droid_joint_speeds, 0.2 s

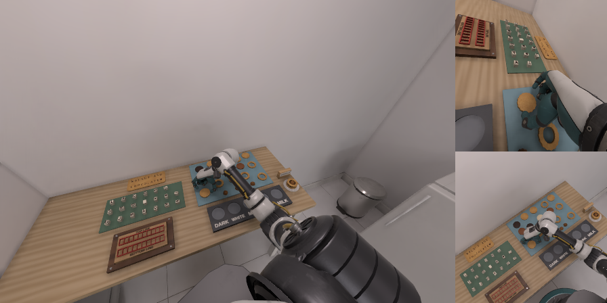R joints 15 25 100 55 -85 -22, 472 -259 38, -13 20 -97, 82 58 1, 39, tips 15 9 116, 15 84 116, 6 44 75, -10 40 66, -21 39 60. Torso joints 399. Base. Camera 62 -59 661, 58 -49 -65, -64 -77 1

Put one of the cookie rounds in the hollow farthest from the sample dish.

[-0.02, -0.01, -0.05, -0.01, 0.05, -0.05, 0.59, 0.000, 0.000, 0.000, 0.000, 0.000, 0.000, 0.000, 0.000, 0.000, 0.000, 0.000, 0.000, 0.000, 0.000, 0.000, 0.000, 0.000, 0.000, 0.00]
